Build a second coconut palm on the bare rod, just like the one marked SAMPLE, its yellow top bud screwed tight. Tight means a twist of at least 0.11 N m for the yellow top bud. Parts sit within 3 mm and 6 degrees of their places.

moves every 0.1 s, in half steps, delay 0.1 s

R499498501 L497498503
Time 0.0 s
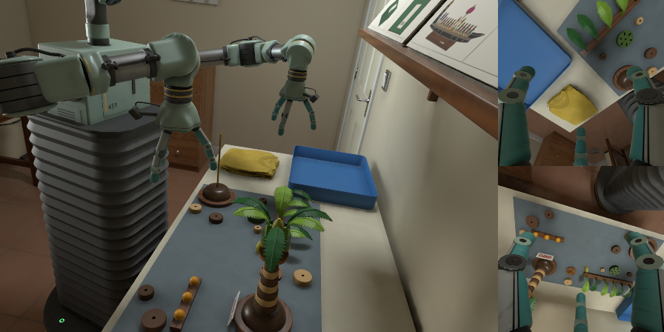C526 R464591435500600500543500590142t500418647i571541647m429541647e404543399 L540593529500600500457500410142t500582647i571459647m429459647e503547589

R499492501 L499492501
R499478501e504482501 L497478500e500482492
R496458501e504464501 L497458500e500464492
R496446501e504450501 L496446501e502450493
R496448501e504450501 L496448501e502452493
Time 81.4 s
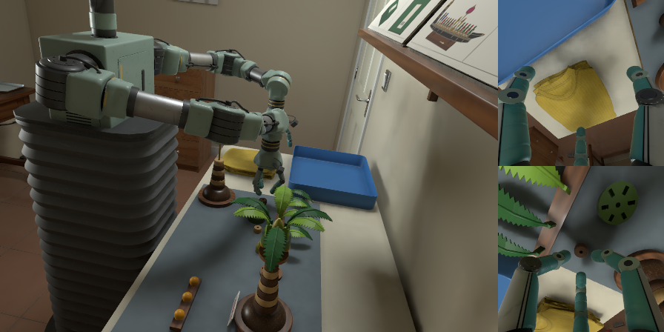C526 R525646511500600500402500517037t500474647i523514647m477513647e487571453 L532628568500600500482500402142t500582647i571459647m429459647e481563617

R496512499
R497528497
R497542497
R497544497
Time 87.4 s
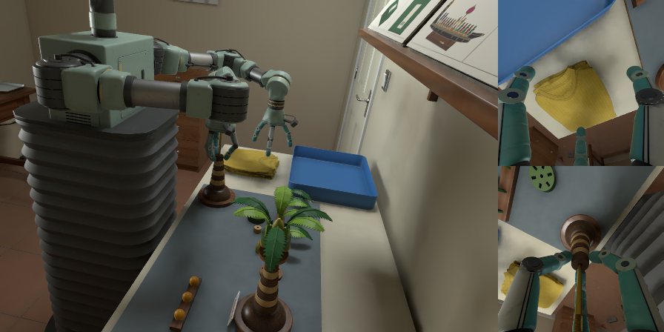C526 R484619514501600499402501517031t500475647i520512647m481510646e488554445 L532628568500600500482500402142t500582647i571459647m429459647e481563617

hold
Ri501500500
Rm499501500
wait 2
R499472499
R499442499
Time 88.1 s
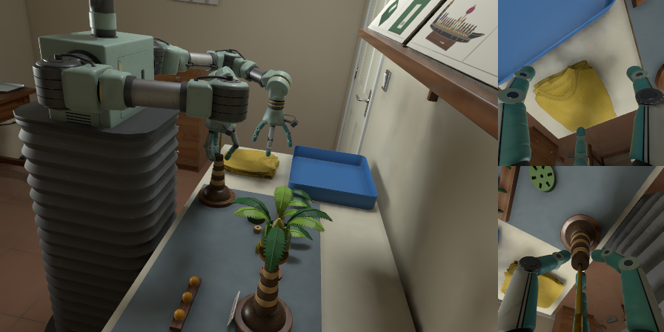C526 R484619514501600499402501518037t500473647i523513647m477513646e488554445 L532628568500600500482500402142t500582647i571459647m429459647e481563617

R499412499
R497398497i499499500
R499390496500496500500t500504499i494497498m504497499
R503390492500490500500t500502500i498499500m502499500
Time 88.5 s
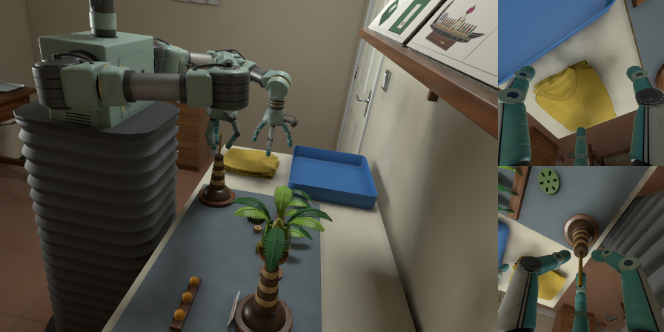C526 R484607514501600499402501517037t500473647i523513647m477513646e488545445 L532628568500600500482500402142t500582647i571459647m429459647e481563617

R512408480500482500500t500503499i496498498m504498499
R523438466500476500500t500500501i501501501m500500501
R539486445501468501500e495494449
R553530431500464503500i502501501
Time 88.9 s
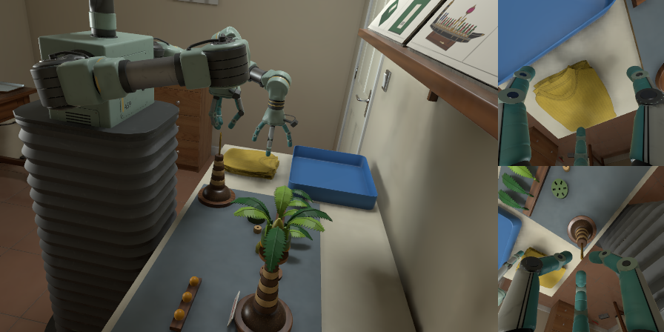C526 R487590511501600499400501508030t500476646i520511646m480512646e486533442 L532628568500600500482500402142t500582647i571459647m429459647e481563617

R563570419500462503500
R565594417499464501500
R560606419500468500500
R558610422500472500500
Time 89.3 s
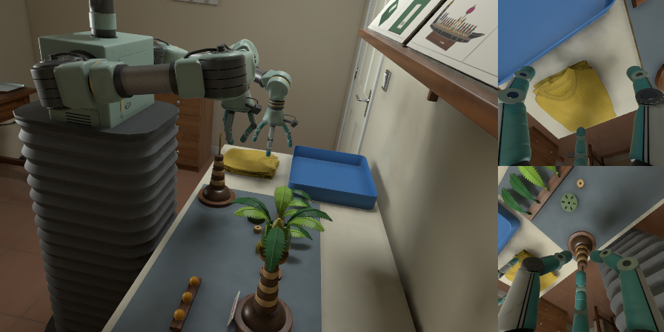C526 R497600499500600499401499486033t500476647i521512647m479512647e486538430 L532628567500600500482500402142t500582647i571459647m429459647e481563617

R555612422501478499500
R555616422501482499500
R552618424500486500500
R549616427500488500500
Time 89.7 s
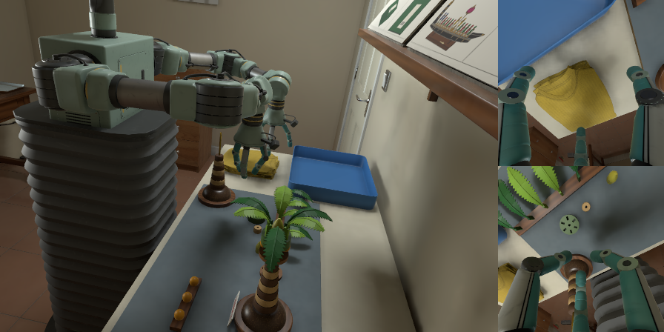C526 R508620485499600500404499471033t500476647i522512647m479512647e485550420 L532628568500600500482500402142t500582647i571459647m429459647e481563617

R542604434
R535588444500496497500
R525564459
R516542473
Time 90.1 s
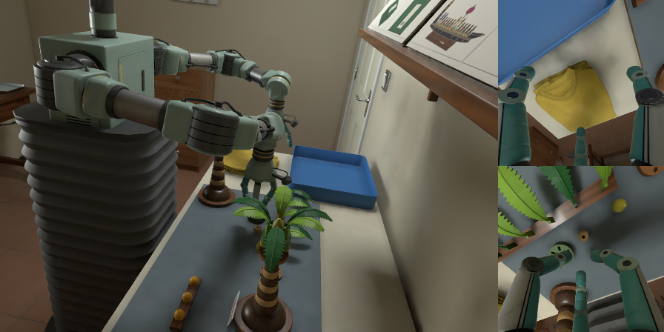C526 R517640473499600500406499466033t500476647i522512647m479512647e483562415 L532628568500600500482500402142t500582647i571459647m429459647e481563617

R506520486
hold
hold
hold
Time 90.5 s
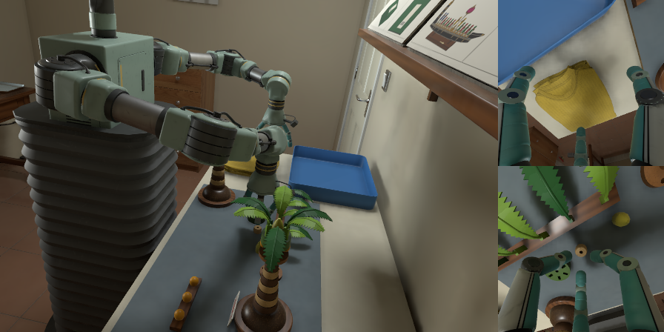C526 R519646470500600500406499466033t500476647i522512647m479512647e482566414 L532628568500600500482500402142t500582647i571459647m429459647e481563617

R499512496
R500528494
R499542496
R499544499
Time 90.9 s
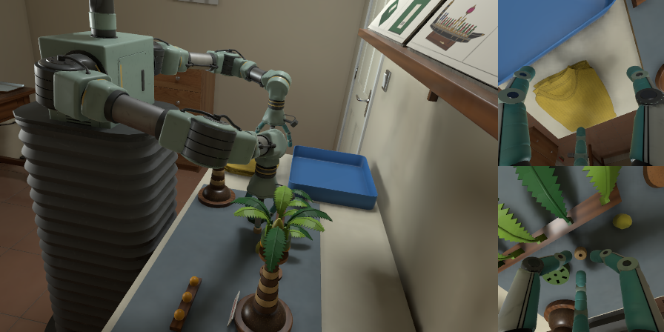C526 R519649469500600500406500466033t500476647i522512647m479512647e482567414 L532628568500600500482500402142t500582647i571459647m429459647e481563617

R499534499
R499524499t500506500i496498500m504497500
R497512497i491495500m505497500
R496506499t500506500i495497500m505497500
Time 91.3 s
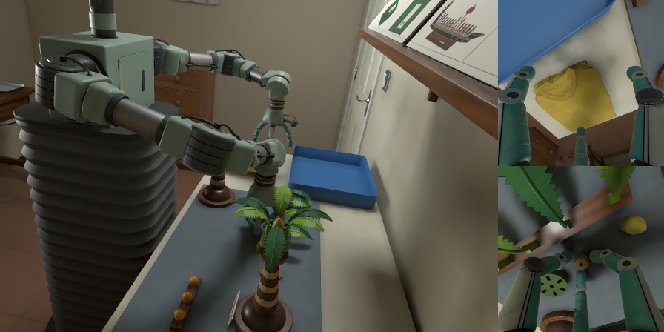C526 R519655469500600500406499466029t500479647i520511647m480511647e481572415 L532628568500600500482500402142t500582647i571459647m429459647e481563617

Rt500506499i495497499m506497499
Rt500503498i497498498m504498498
Rt500505498i494496497m506497497
Rt500504498
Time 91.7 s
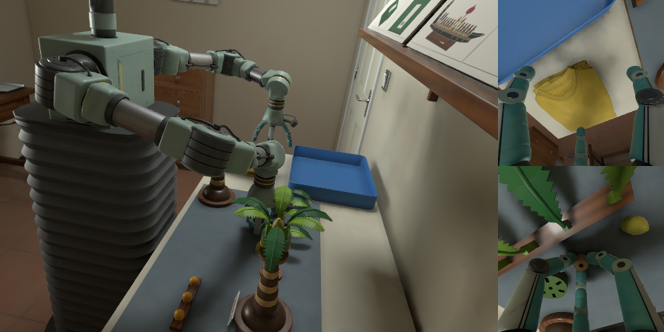C526 R519656469500600500406500466019t500483647i515509647m484509647e481572415 L532628568500600500482500402142t500582647i571459647m429459647e481563617

Ri494497497
hold
hold
R496474499
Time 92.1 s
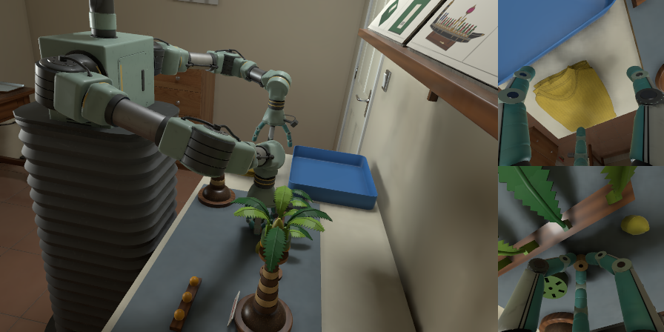C526 R519656469500600500406500466018t500483647i515508646m484509647e481572415 L532628568500600500482500402142t500582647i571459647m429459647e481563617

R491450503t500503499i496499499m504498498
R476424515
R456412532
R436398546i495498498
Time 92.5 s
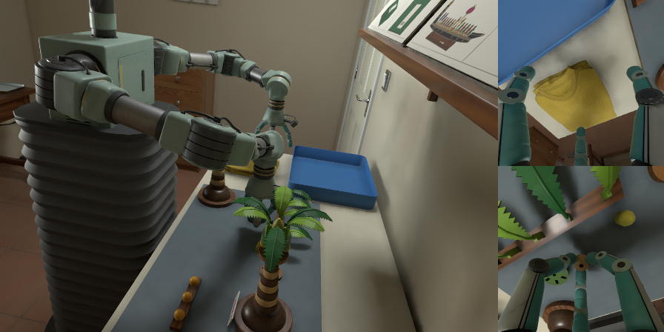C526 R517647471500600500406500466019t500484646i515509647m484509646e482568414 L532628568500600500482500402142t500582647i571459647m429459647e481563617

R426390556
R423384561i494497497m505498498
R423384564m506498498
R424384565t500503499
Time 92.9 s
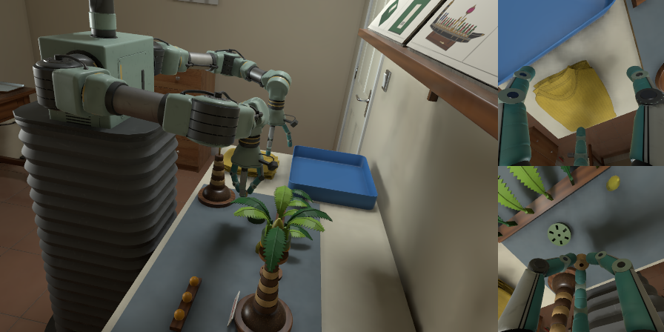C526 R505628481500600500406500466018t500484646i515509647m484509646e483556415 L532628568500600500482500402142t500582647i571459647m429459647e481563617

R427384568i494497497
R430384574e511438557
R435386580
R441392586
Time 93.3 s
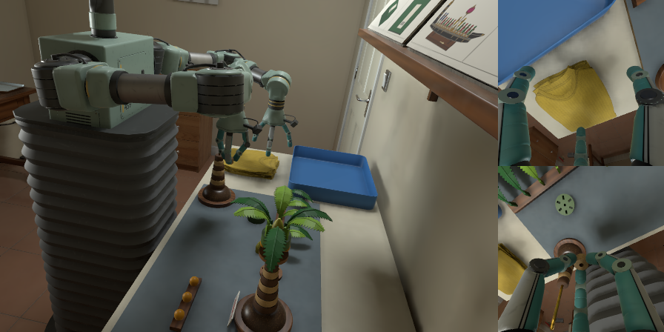C526 R492608494500600500406500466018t500484647i515508646m484509647e485544423 L532628568500600500482500402142t500582647i571459647m429459647e481563617

R451402587
R458424580t500502499i495499498m505499498
R465448567
R475478546
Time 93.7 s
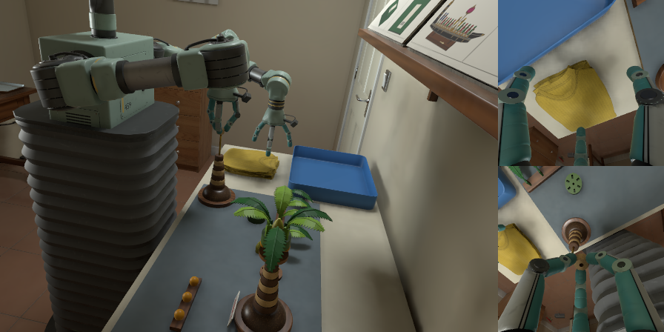C526 R484592509500600499406500466019t500484647i515509646m484509647e486533438 L532628568500600500482500402142t500582647i571459647m429459647e481563617

R485500528i495498498
R493508513
hold
hold
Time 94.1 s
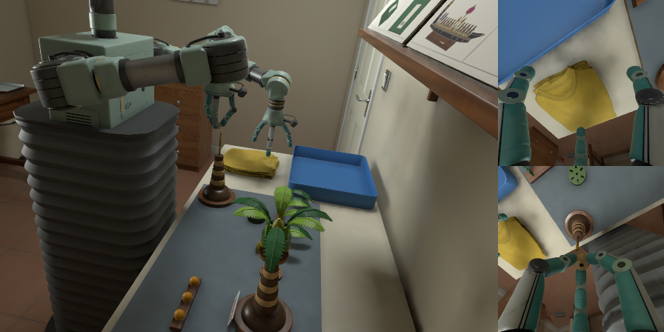C526 R482591514500600499406499466019t500484646i515509646m484509647e486532444 L532628568500600500482500402142t500582647i571459647m429459647e481563617

hold
R507502496503500500500
R517504497
R520508495
R513508496
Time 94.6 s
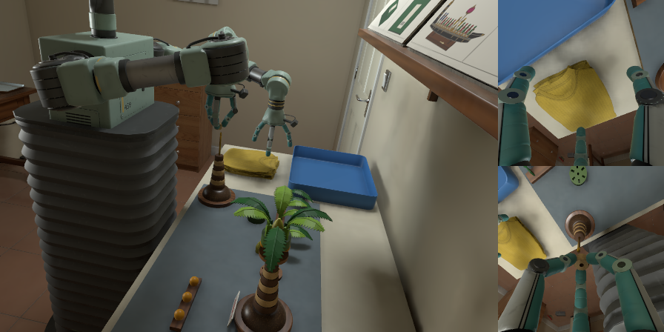C526 R483592514500600500406500466019t500484646i515509646m484509647e486533444 L532628568500600500482500402142t500582647i571459647m429459647e481563617

R504510496
R499508499
R497510500
R496514499
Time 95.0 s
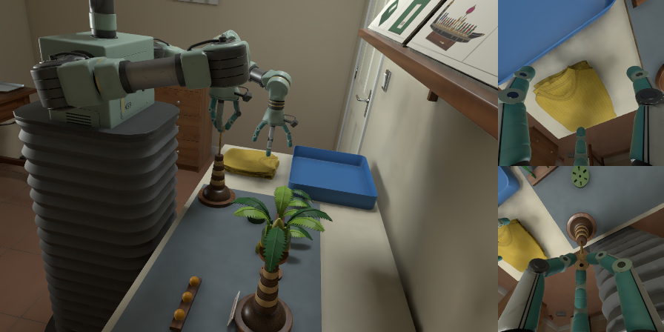C526 R485594514499600501406500466019t500484646i515509646m484509647e486534443 L532628568500600500482500402142t500582647i571459647m429459647e481563617

R496528499
R497542497
R497554497
R499562499
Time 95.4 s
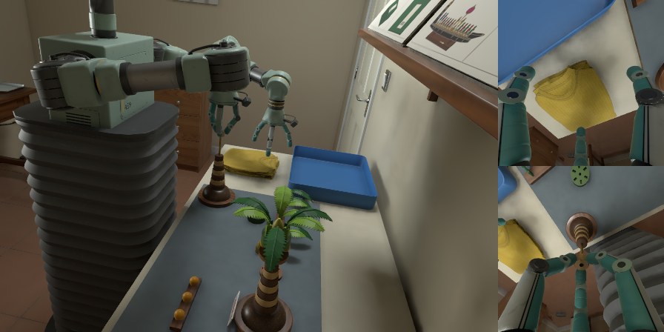C526 R485599514500600501406500466019t500484646i515509646m484509647e487537444 L532628568500600500482500402142t500582647i571459647m429459647e481563617

R496562499
R496560499
R496546499
R499532499t500501499i496499498m504499498
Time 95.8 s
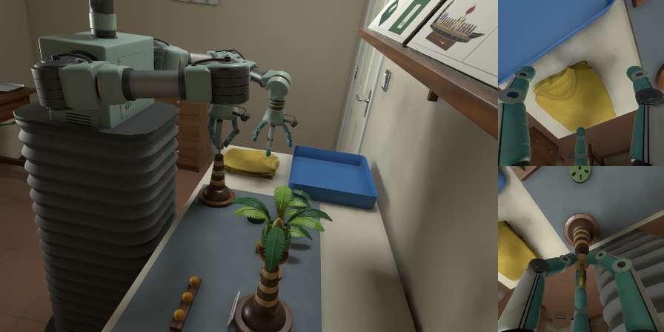C526 R485610514499600501406500466019t500484646i515509646m484509647e488545444 L532628568500600500482500402142t500582647i571459647m429459647e481563617

R499516499t500501500i498500500m501500500
Rt500499500i501500500m499500500
Rt500498500i502501500m498501500
Rt500496500i503502500m497502500
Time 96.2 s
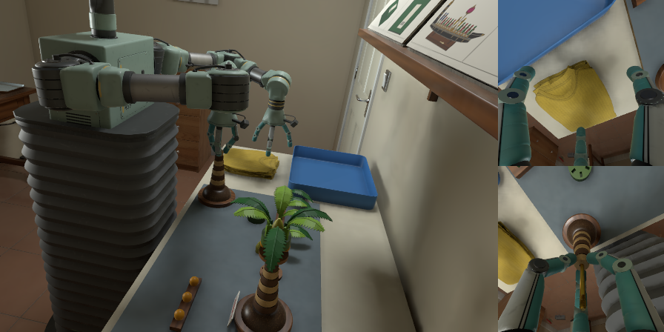C526 R485615514500600501406500466021t500483646i516509647m483509647e488548444 L532628568500600500482500402142t500582647i571459647m429459647e481563617

Rt500495500i504502500m496502500
Rt500494500i504502500m496502500
hold
hold
